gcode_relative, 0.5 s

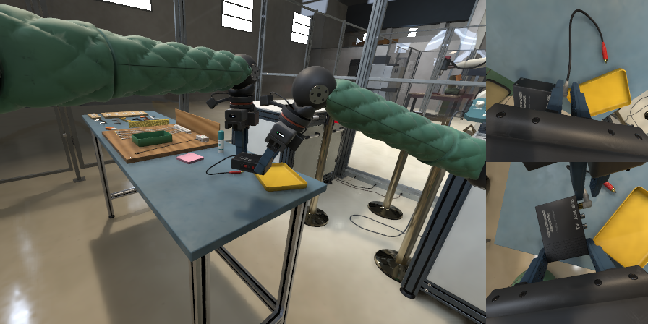R 669 -319 115, 39 18 -90, 43 -90 0, 65. L 769 -326 119, -5 -3 -100, 43 -90 0, 14. Camera 315 66 323, 70 -61 -37, -64 -76 5

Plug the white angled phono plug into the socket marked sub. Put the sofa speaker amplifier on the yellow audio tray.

T1 G91 G1 X2.3 Y-10.5 Z-1.3 A0.2 B-0.3 C-1.0 S54.6
T2 G91 G1 X26.4 Y13.5 Z50.7
